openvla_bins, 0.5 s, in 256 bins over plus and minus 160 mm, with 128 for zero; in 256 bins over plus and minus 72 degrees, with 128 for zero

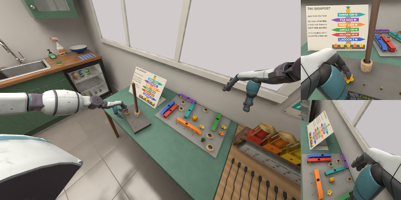R 410 -14 481, 1 73 68, -5 -68 73, 119, tips 21 -14 152, 30 130 154, 6 130 155. L -227 118 862, 45 78 43, -45 61 -65, 31, tips 21 -23 153, 22 -94 155, 9 -55 92. Base. Head 22 43. Camera 752, 0 -73 -68

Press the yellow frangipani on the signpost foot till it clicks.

128 128 128 128 128 128 255 128 128 128 128 128 128 128 128 128 127 138 137 128 128 128 66 128 128 128 128 128 128 128 128 128 128 128 128 128 128
